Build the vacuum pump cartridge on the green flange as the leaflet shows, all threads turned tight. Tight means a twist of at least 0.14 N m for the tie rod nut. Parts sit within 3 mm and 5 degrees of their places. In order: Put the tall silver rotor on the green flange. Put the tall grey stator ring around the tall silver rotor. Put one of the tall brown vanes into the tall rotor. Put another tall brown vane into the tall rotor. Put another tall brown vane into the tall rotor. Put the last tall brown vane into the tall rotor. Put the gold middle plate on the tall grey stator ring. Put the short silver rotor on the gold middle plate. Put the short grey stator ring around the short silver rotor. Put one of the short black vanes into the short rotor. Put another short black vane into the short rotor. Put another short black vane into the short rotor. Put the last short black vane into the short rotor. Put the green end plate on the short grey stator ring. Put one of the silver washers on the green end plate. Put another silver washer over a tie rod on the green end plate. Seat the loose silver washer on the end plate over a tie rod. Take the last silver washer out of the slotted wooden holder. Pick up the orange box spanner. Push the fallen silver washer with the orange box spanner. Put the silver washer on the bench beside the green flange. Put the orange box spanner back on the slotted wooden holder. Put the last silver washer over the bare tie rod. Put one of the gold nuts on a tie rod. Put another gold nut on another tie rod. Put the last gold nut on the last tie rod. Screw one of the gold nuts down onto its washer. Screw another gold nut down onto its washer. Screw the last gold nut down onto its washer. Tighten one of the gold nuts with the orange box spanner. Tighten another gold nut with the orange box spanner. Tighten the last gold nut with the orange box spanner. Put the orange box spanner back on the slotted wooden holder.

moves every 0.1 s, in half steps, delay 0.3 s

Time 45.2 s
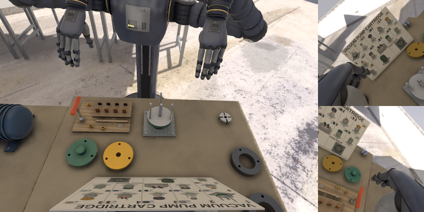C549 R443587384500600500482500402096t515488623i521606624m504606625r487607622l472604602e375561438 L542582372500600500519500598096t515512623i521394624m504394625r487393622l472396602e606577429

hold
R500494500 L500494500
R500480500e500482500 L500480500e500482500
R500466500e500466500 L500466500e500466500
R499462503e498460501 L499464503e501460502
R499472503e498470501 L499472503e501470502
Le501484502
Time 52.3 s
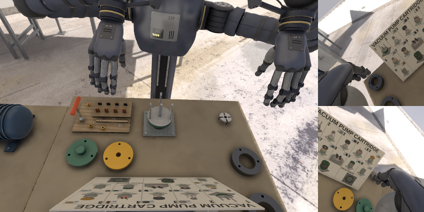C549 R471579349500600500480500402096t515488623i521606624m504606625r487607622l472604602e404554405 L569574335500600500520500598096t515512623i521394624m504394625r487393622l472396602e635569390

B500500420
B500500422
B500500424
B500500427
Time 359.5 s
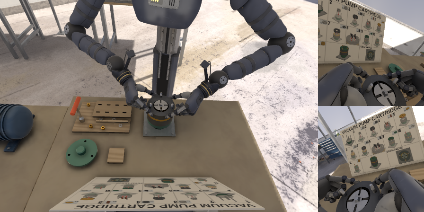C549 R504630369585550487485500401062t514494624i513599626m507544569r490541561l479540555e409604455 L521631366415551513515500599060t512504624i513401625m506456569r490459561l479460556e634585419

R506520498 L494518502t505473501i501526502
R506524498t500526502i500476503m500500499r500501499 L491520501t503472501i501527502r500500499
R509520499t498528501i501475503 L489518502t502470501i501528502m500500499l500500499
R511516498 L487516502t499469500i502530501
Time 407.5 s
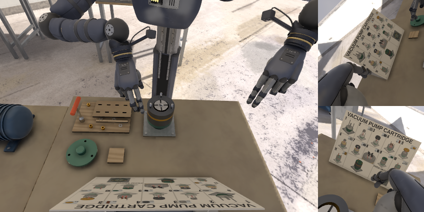C549 R494609356531595501502500400087t515487623i520605624m505573618r490540566l479539559e407580417 L583586346500600500562500578096t515512623i523395625m507394626r490460566l479461560e650535425

hold
Ri500504499m500500497
hold
Rm500500499
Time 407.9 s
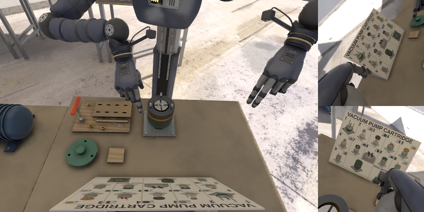C549 R494609356531595500502500400070t515488623i515602625m506544576r490540566l479539559e407580417 L583586346500600500562500578096t515512623i523395625m507394626r490460566l479461560e650535425

R493502497t500513501i500491501
R483506492501498502500t500517502i500489502
R475512488501496504500t500515501i500487501e483486507
R470514484499496506500t500512500i500488500
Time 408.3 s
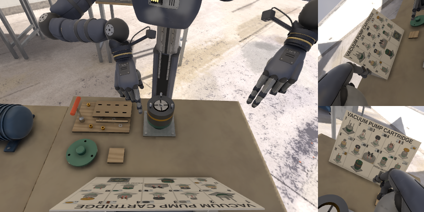C549 R493609355531595500502500400068t515491624i515603625m506544574r490540566l479539559e407580417 L583586346500600500562500578096t515512623i523395625m507394626r490460566l479461560e650535425

R463516481499496506500t500511500i500489500
R459518479501494504500t500512500i500489500
R454520475499494506500t500502500i500498500
R448524473498494508500t501514498i501486498m500500498r500500499l500500499
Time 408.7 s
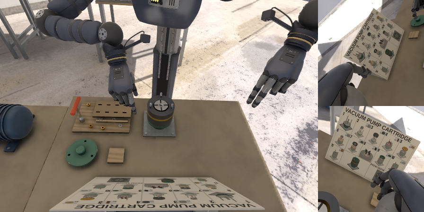C549 R487612352527596501505500400040t515509625i516586626m506544574r490540566l479539559e403578419 L583586345500600500562500578096t515512623i523395625m507394626r490460566l479461560e650535425

R442526472498492508500t500502500i500495500m500499500r500500501l501500500
R438528469498492508500t499502500i499496500m500500501
R440528468498494508500t500509499i500490499m500500499r500500499l501500500
R440528468498494508500t500499500i499500500m500500501r500500499l500500501
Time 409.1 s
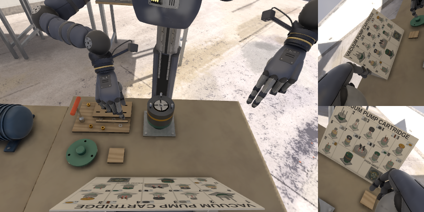C549 R475618346522598502511500401023t516521624i516574625m506544573r490540566l479539559e400576422 L583586346500600500562500578096t515512623i523395625m507394626r490460566l479461560e650535425

R440528468500492510500
R438528469500492510500m500500501r500500501
R441528470498492508500
R442530472497492509500i500501500
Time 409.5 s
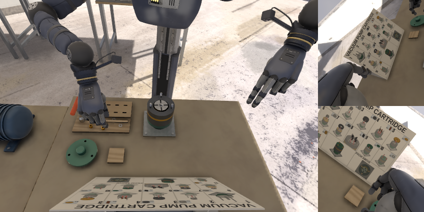C549 R460625338514599503517500401024t515520624i515574625m506543575r490540566l479539560e397574423 L583586346500600500562500578096t515512623i523395625m507394626r490460566l479461560e650535425

R446530474497492509500e498492497
R449532474497492509500
R455532477498494508500
R469534483497494507500
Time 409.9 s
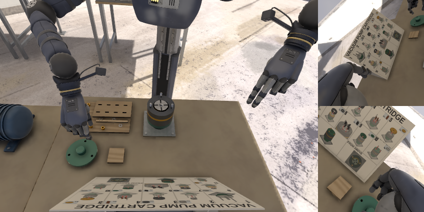C549 R447632332507600502523500403026t515518624i515575625m506543574r490540566l479539560e397572423 L583586346500600500562500578096t515512623i523395625m507394626r490460566l479461560e650535425

R478532489497494507500
R486530493
R489528495499498503500
R493524497499498503500
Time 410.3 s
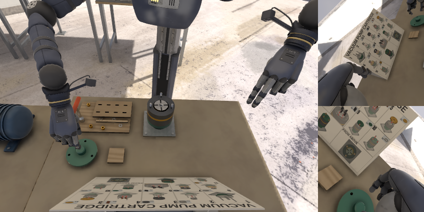C549 R440638328502600501528500404026t515518624i515575625m506543574r490540566l479539560e398573422 L583586345500600500562500578096t515512623i523395625m507394626r490460566l479461560e650535425

R497516499499498503500
R500508500
R500502500
hold
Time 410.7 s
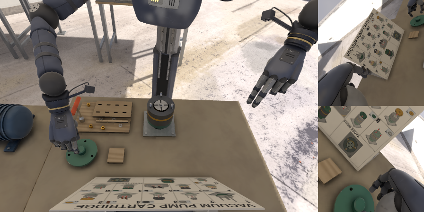C549 R439643328500600501529500404026t515518624i515575625m506543574r490540566l479539560e400575421 L583586345500600500562500578096t515512623i523395625m507394626r490460566l479461560e650535425

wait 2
R501514502
R501528502
R501534502
R501534502
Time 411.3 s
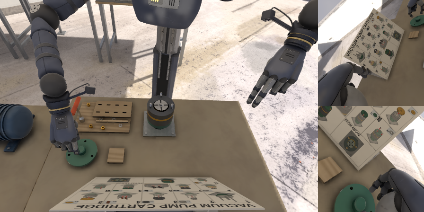C549 R439646328500600501529501404026t515518624i515575625m506543574r490540566l479539560e400576421 L583586346500600500562500578096t515512623i523395625m507394626r490460566l479461560e650535425

R501530502
R500522500
R500512500
hold
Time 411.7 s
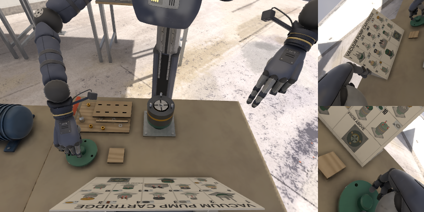C549 R439652328500600501529500404026t515518624i515575625m506543574r490540566l479539560e402579421 L583586345500600500562500578096t515512623i523395625m507394626r490460566l479461560e650535425

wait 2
Rt500505500i500495500
hold
Rt500505500i500495500
Rt500504500i500495500
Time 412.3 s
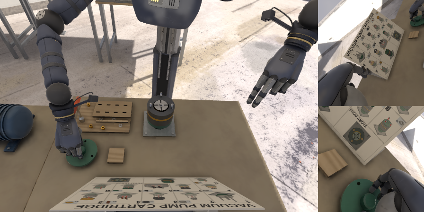C549 R439653328500600500529500404025t515519624i515574625m506543574r490540566l479539560e403580421 L583586346500600500562500578096t515512623i523395625m507394626r490460566l479461560e650535425

Rt500504500i500495500
Rt500504500i500495500
Rt500500499i500498500
Rt501515496i502484495m500500498r500500498l500500498
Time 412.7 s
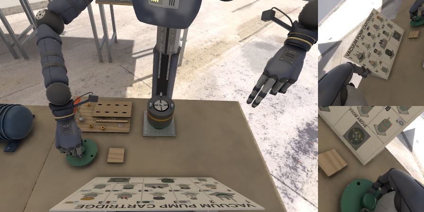C549 R439653328500600500529500404016t515525624i515569626m506543574r490540566l479539560e403579421 L583586346500600500562500578096t515512623i523395625m507394626r490460566l479461560e650535425

Rt503530489i505470488m500500497r500500497l500500497
Rt504540482i507461480m500500497r500500497l501500497
Rm500500497r500500497l501500497
R500498500m500500497r500500497
R500496500m500500497r500500497l500500498
R500492500m500500497r500500497l500500498
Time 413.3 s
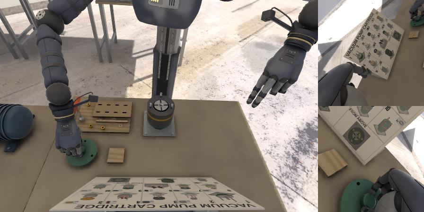C549 R439654328500600500529500404013t515527624i516566625m506543571r490540563l479539557e403580421 L583586345500600500562500578096t515512623i523395625m507394626r490460566l479461560e650535425

R500488500
R500486500t505538483m500500497r500501497l500501498
R500482500
R500472500m500500497l500501498
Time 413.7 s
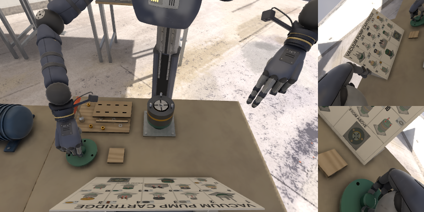C549 R439653328500600501529500404012t515527624i516566625m506543567r490540559l479539554e402579421 L583586345500600500562500578096t515512623i523395625m507394626r490460566l479461560e650535425

R501462502e486480500
R504452502m500501498r499501499l500501499e484476501
R508440504e483476504
R514430507500498500500e482472505
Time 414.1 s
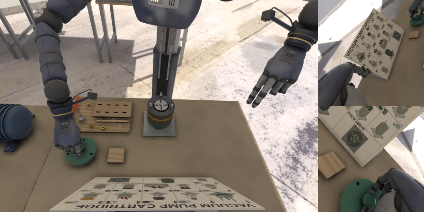C549 R439648328500600500529500404013t515527624i516566625m506544564r490541557l478541552e401577421 L583586345500600500562500578096t515512623i523395625m507394626r490460566l479461560e650535425

R523420513t506538482m500501500r500502499l500501499e481470503
R539414522e484472501
R557418531e490476500
R575428539500498500500e498484494
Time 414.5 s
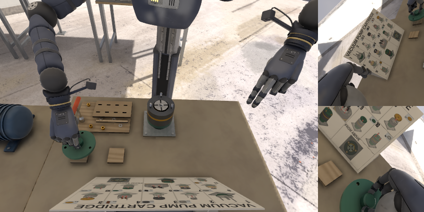C549 R441635329500600500530500405013t515527624i516566625m506545563r490542557l478541551e397571422 L583586345500600500562500578096t515512623i523395625m507394626r490460566l479461560e650535425

R586446545e505492487
R594462550
R601476552502498499500
R602486554
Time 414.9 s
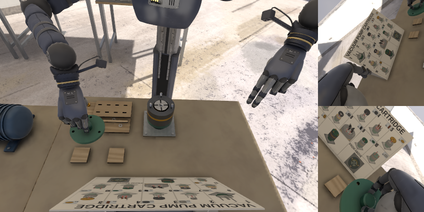C549 R458617338500600500531500405013t515528624i516566625m506545563r490543556l478542551e396567421 L583586346500600500562500578096t515512623i523395625m507394626r490460566l479461560e650535425

R601490552
R601490552500498500500
R599488554e551516458
R595488551e556514457
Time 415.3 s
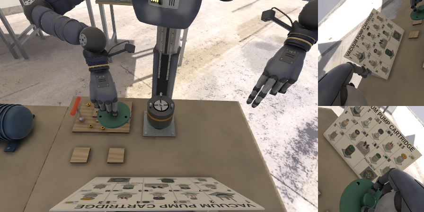C549 R480614349500600500531500405013t516528624i516566625m506545563r490543556l478542551e403571415 L583586345500600500562500578096t515512623i523395625m507394626r490460566l479461560e650535425

R587490547e561514461
R579492541502498499500
R565496536
R552502530
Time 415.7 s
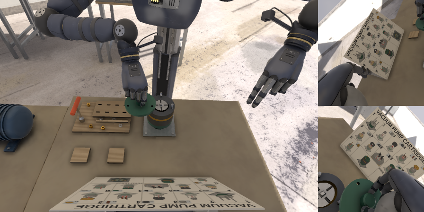C549 R498612359500600500532500405013t516528624i516566625m506545563r490543556l478542551e415575406 L583586345500600500562500578096t515512623i523395625m507394626r490460566l479461560e650535425

R535512520
R517520510
R504518502
R501508502500498500500
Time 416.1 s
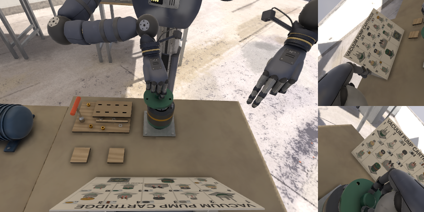C549 R512613367501600501533501405013t516528624i516566625m506545563r490543556l478542551e425578402 L583586345500600500562500578096t515512623i523395625m507394626r490460566l479461560e650535425

hold
hold
hold
hold
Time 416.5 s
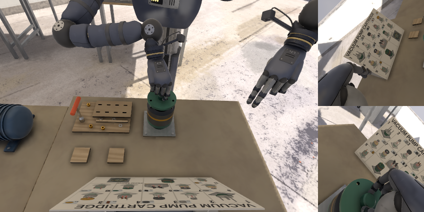C549 R513615367500600501533501406013t516528624i516566625m506545563r490543556l478542551e425580403 L583586345500600500562500578096t515512623i523395625m507394626r490460566l479461560e650535425

hold
R498500501497504502500
R498500504495508503500
R501502504
R501506502
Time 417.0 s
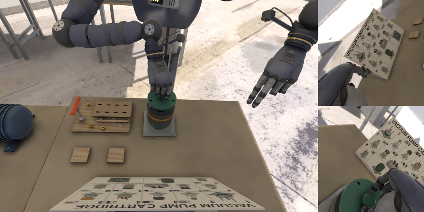C549 R513616367499600499531500405013t516528624i516566625m506545563r490543556l478542551e425580403 L583586345500600500562500578096t515512623i523395625m507394626r490460566l479461560e650535425

R500506500
R498506501
R498506501
R498506501
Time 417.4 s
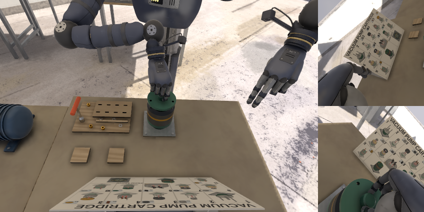C549 R513617367499600499530499405013t516528624i516566625m506545563r490543556l478542551e426581403 L583586345500600500562500578096t515512623i523395625m507394626r490460566l479461560e650535425

R500508500
R501510502
R501510502
R498510501
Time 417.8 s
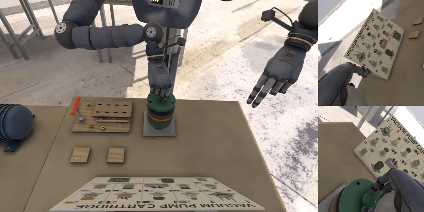C549 R513619368499600499530499405013t516528624i516566625m506545563r490543556l478542551e426582404 L583586345500600500562500578096t515512623i523395625m507394626r490460566l479461560e650535425

R498508501
R500506500
hold
hold
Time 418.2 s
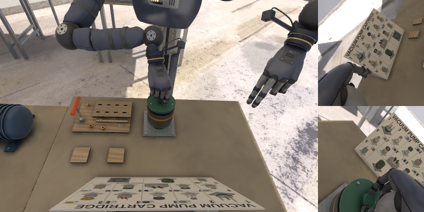C549 R513621368499600499530499405013t516528624i516566625m506545563r490543556l478542551e426583404 L583586345500600500562500578096t515512623i523395625m507394626r490460566l479461560e650535425

hold
R500500500
R498502501
R499504503
R501504502e499496496
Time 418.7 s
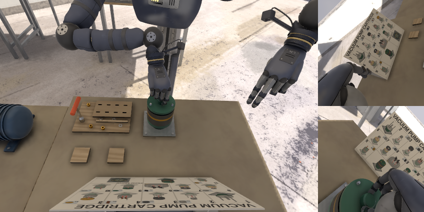C549 R513622368499600499530499405013t516528624i516566625m506545563r490543556l478542551e426583405 L583586345500600500562500578096t515512623i523395625m507394626r490460566l479461560e650535425

R500504500
hold
R498500501
hold
